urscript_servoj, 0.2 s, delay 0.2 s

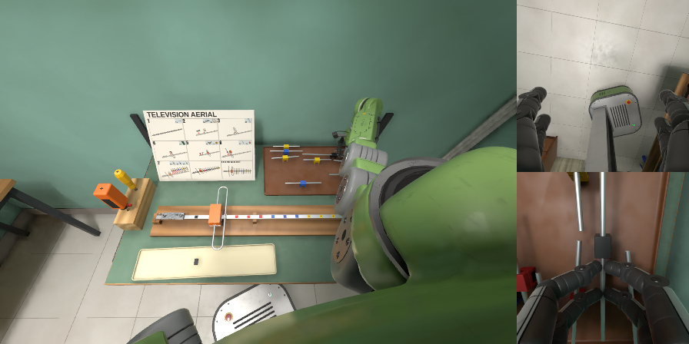R joints 49 54 -3 38 146 108 121, 476 -644 37, 0 0 -100, 91 -41 0, 0, tips 18 -8 146, 18 9 146, -18 8 146, -18 -8 145. L joints 100 -31 78 71 74 -164 138, 20 539 135, 0 0 -100, 96 -28 0, 126, tips 18 74 147, 18 -74 147, -18 -74 147, -18 74 147. Torso joints 780. Base. Head -25 55. Camera 98 -32 756, 52 -24 -82, -42 -91 0
servoj([0.8482, 0.9462, -0.0527, 0.6618, 2.5439, 1.8833, 2.1116]) # right
rq_move(254) # right
set_thumb([0.018, -0.008, 0.146]) # right
set_index([0.018, 0.009, 0.146]) # right
set_middle([-0.018, 0.008, 0.146]) # right
set_ring([-0.018, -0.008, 0.145]) # right
servoj([1.7496, -0.5361, 1.3552, 1.2457, 1.2989, -2.8633, 2.4051]) # left
rq_move(0) # left
set_thumb([0.018, 0.074, 0.147]) # left
set_index([0.018, -0.074, 0.147]) # left
set_middle([-0.018, -0.074, 0.147]) # left
set_ring([-0.018, 0.074, 0.147]) # left
set_torso([0.780])
set_base([0.000, 0.000, 0.0000])
set_head([-0.4359, 0.9611])

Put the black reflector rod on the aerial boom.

servoj([0.7856, 0.6468, 0.2354, 0.9870, 2.2643, 2.3575, 1.7761]) # right
rq_move(255) # right
set_thumb([0.018, 0.002, 0.141]) # right
set_index([0.018, -0.007, 0.138]) # right
set_middle([-0.018, -0.007, 0.139]) # right
set_ring([-0.018, 0.006, 0.138]) # right
servoj([1.7494, -0.5349, 1.3548, 1.2446, 1.2988, -2.8631, 2.4052]) # left
set_base([0.000, 0.000, -0.0001])
